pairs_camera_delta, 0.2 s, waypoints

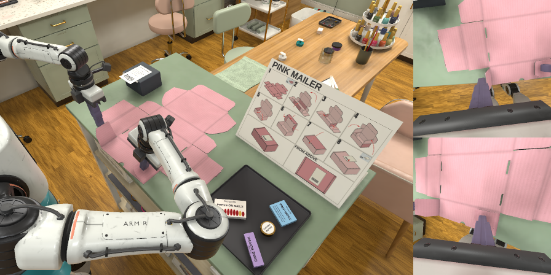R -206 93 940, -27 45 85, 70 70 -14, 0. L -377 -51 1007, 2 69 72, 75 46 -47, 0. Base. Camera 776, 0 -68 -74

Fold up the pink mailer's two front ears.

R: position x=-2 y=+2 z=+3 rotation rx=+0.0 ry=-0.3 rz=+0.1 | L: position x=+29 y=+27 z=-8 rotation rx=-6.5 ry=+5.4 rz=-4.8 | base forward=+0 left=+0 turn_left=+0.0
